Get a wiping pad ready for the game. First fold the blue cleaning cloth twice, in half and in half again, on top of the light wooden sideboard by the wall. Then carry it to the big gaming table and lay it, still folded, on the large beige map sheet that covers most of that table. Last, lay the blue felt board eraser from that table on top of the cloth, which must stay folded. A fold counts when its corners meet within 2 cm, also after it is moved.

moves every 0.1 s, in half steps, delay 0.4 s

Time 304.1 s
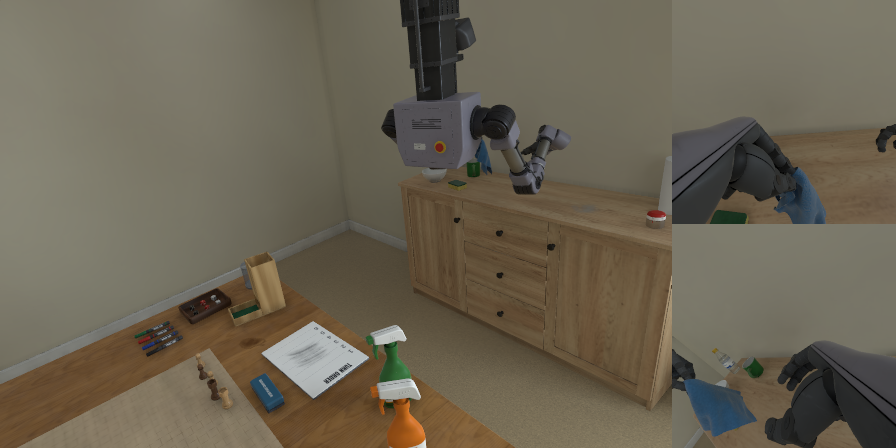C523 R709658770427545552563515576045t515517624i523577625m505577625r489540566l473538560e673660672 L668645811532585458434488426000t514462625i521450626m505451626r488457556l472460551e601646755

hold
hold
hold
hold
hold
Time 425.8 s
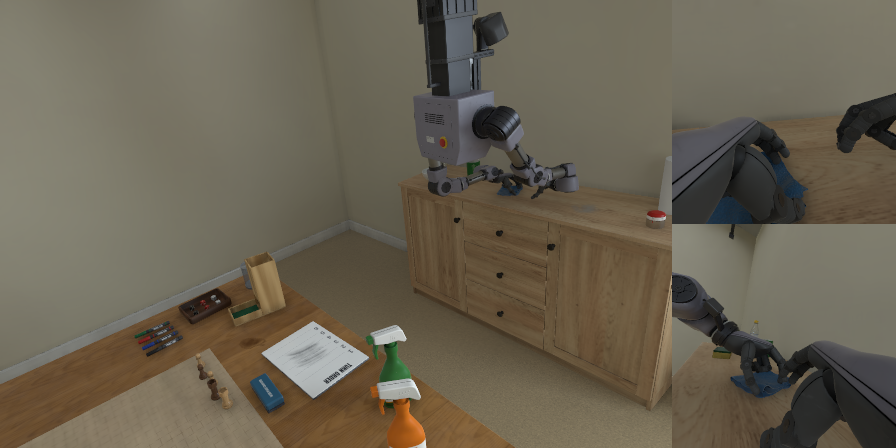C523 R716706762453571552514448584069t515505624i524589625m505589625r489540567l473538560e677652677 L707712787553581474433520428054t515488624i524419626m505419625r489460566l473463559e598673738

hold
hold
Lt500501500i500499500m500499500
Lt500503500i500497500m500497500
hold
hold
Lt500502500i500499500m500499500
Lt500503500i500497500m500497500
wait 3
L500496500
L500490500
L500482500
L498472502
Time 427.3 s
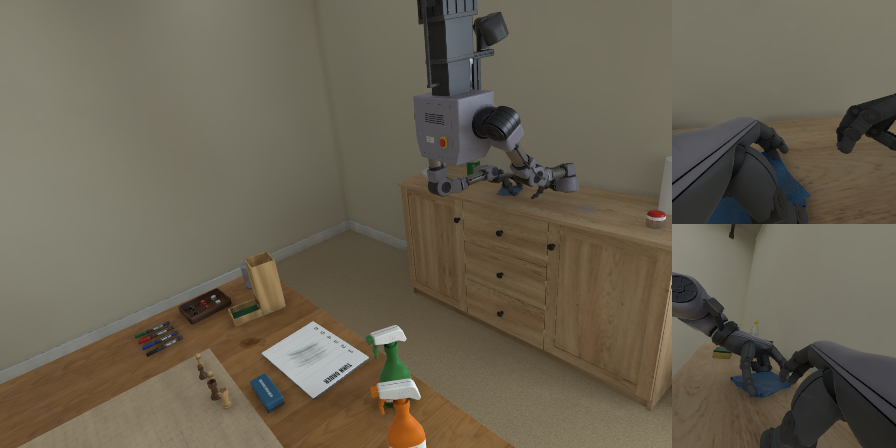C523 R716706762453571552514448584069t515505624i524589625m505589625r489540567l473538560e677652677 L707712787553581474433521428070t515495624i524411626m505411625r489460566l473463559e598673738

L491462507
L485460513
L487474509
hold
L500500500
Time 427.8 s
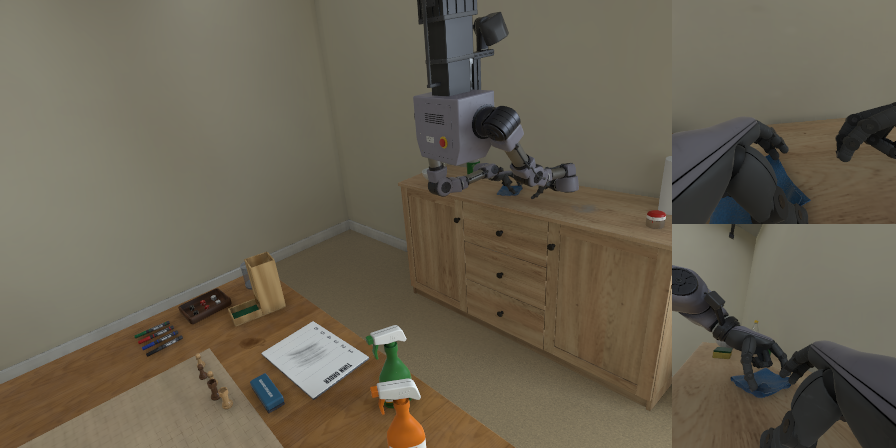C523 R716706762453571552514448584069t515505624i524589625m505589625r489540567l473538560e677652677 L707708787553581474433520428070t514495624i524411626m505410625r489460566l473463559e597673738

hold
hold
hold
L496500504508514501500t501499500m500501500
L491500509514526501500t501494500i500502500m500503500r500500499l500500499
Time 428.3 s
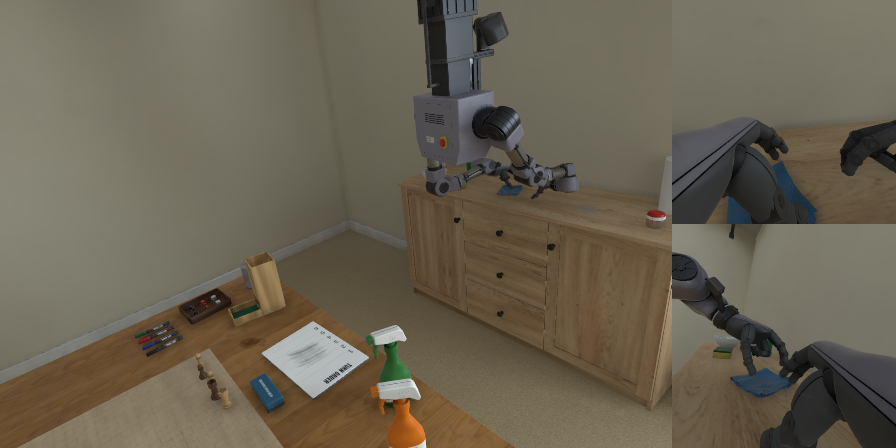C523 R716706762453571552514448584069t515505624i524589625m505589625r489540567l473538560e677652677 L705703789553581474433520428070t514495624i524411626m505410625r489460566l473463559e595673739

L489498515516532501500t500499500i500501500m500501500r500500501l500500501
L489498513516532499500t500498500i500504500m500503500
L489500511516532499500t500496500i500502500r500499500l500500501
L489500511516532501500t500499500i500500499m500501500r500499500
L491500513518534501500t500499500i500502500m500502500
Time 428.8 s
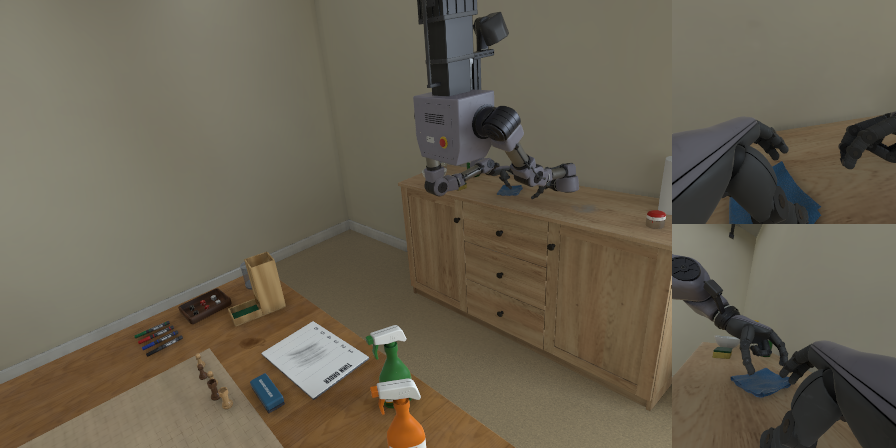C523 R716706762453571552514448584069t515505624i524589625m505589625r489540567l473538560e677652677 L704703789551582473429523434069t515495624i524411626m505411625r489460566l473463559e594673743

L491500513516532501500t500496500m500503500r500501500l500500499
L489500513516532501500t500499500m500501500r500501500
L487500511516532499500t500498500i500502500m500501500
L489500511516532499500t500491499i500506500m500505499r500500498l500500499
L491500511516532501500t500498500i500502500m500503500r500499500l500500501
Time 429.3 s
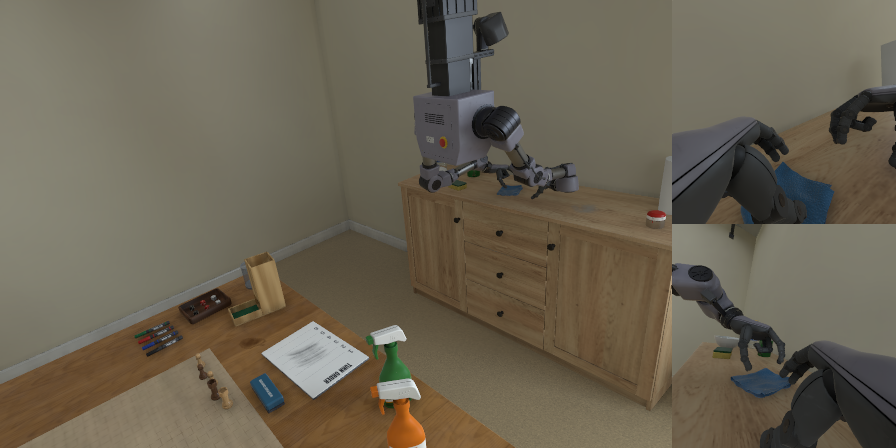C523 R716706762453571552514448584069t515505624i524589625m505589625r489540567l473538560e677652677 L701703793541587473412531465062t515491625i524413625m505414625r489459566l473463560e590672757

L491500511516532501500t500499500i500501500m500501500
L489498511516532501500t500495500i500504500m500504500r500500499l500500499
L487500511516532501500t500501500i500501500m500501500r500501500l500500499
L489502511516532501500t500495500i500503500m500503500
L491502509516532501500t500502500r500500501l500500501
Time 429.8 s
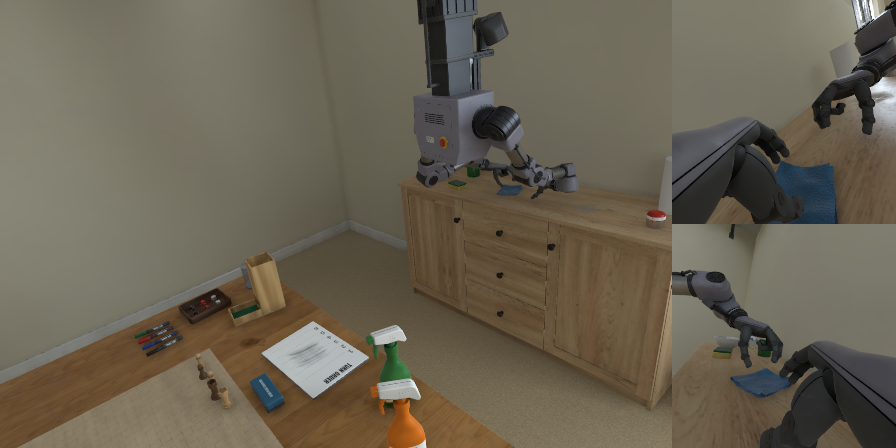C523 R716706762453571552514448584069t515505624i524589625m505589625r489540567l473538560e677652677 L698703796533591475406534498050t515484624i524419626m505419625r489460565l473463559e589668769

L493502507516532501500t500499500i500502500
L493504507518532501500t500499500m500501500
L494508505516530501500t500494499i500503499m500503499r500500499l500500499
L496520504510520503500t500499500i500501500m500501500r500500501l500499500
L498532504506508504500t500502500m500501500r500500501l500500501
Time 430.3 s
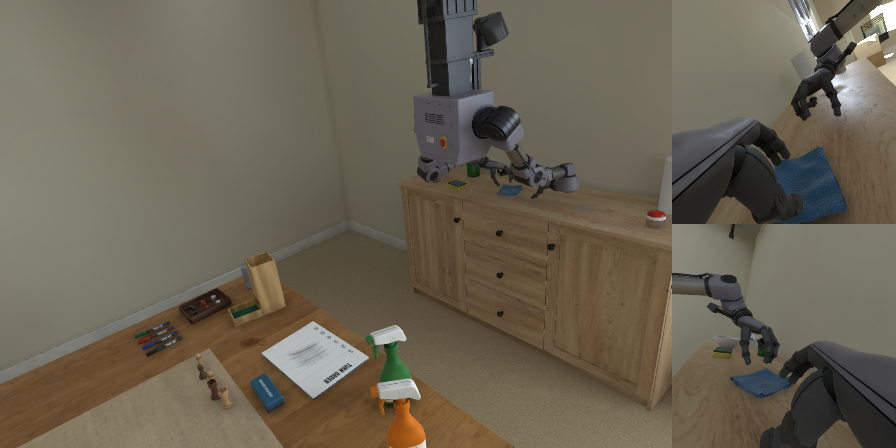C523 R716706762453571552514448584069t515505624i524589625m505589625r489540567l473538560e676652677 L694703799526595481410531531046t515482624i523421626m505421625r489460566l473463559e592665776

L500540502504500504500r500500501l500500501
L504536496502500504500
L506522497502500502500
L508508497
L506502497
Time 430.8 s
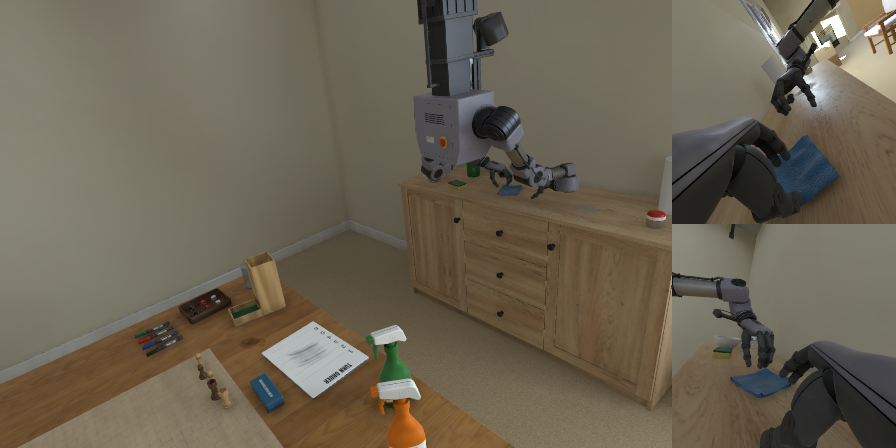C523 R716706762453571552514448584069t515505624i524589625m505589625r489540567l473538560e677652677 L693708801520597487418524552042t515481624i523423625m505423625r489460566l473462559e598664778

L506500495498500498500
L504496496495500492500
L500492500491500487500t500499500
L496490502489500485500
L498488502490500481500
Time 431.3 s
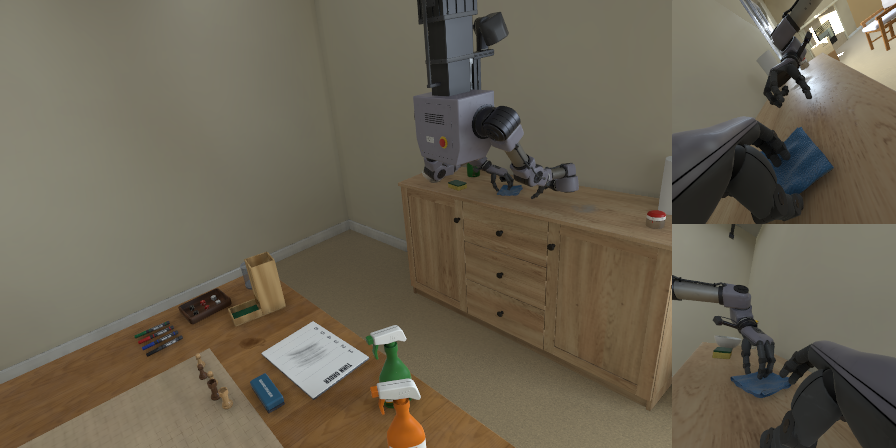C523 R716706762453571552514448584069t515505624i524589625m505589625r489540567l473538560e677652677 L694713800519598488418522553045t515483624i523423626m505424625r489460567l473462560e601665776

L500488500490498481500
L502488500488498481500
L502490498487500483500
L502492498489502483500
L502494498491500485500
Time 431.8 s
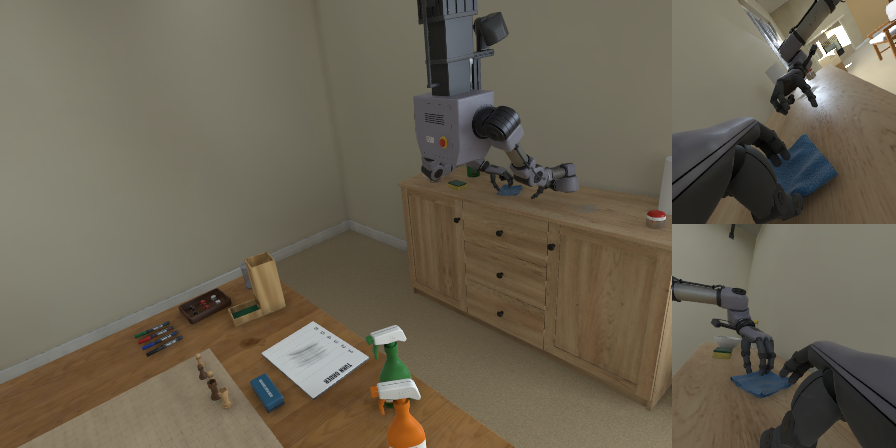C523 R716706762453571552514448584069t515505624i524589625m505589625r489540567l473538560e677652677 L695711800530594481421535551044t515483624i523423626m505424625r489460567l473462560e597664779

L502496500491500487500
L502496498493500489500
L504496500495500492500
hold
L500500500
